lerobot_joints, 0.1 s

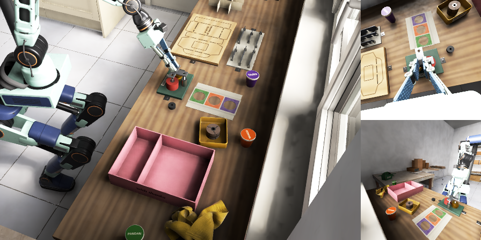R joints -3 9 1 110 -23 31 37, 592 -15 824, 53 -16 -83, -28 -96 0, 13. Torso joints 71. Base. Camera 672 -1063 1732, -3 65 -76, 100 6 2
{"j1.pos": -2.7, "j2.pos": 9.0, "j3.pos": 1.4, "j4.pos": 110.0, "j5.pos": -22.7, "j6.pos": 30.8, "j7.pos": 36.9, "grip.pos": 9, "t1.pos": 71.4, "forward.pos": 0.0, "left.pos": 0.0, "turn_left.pos": 0.0}

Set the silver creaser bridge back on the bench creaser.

{"j1.pos": -2.9, "j2.pos": 9.1, "j3.pos": 1.3, "j4.pos": 109.9, "j5.pos": -23.0, "j6.pos": 30.9, "j7.pos": 37.4, "grip.pos": 5, "t1.pos": 71.4, "forward.pos": -0.1, "left.pos": 0.1, "turn_left.pos": 0.0}
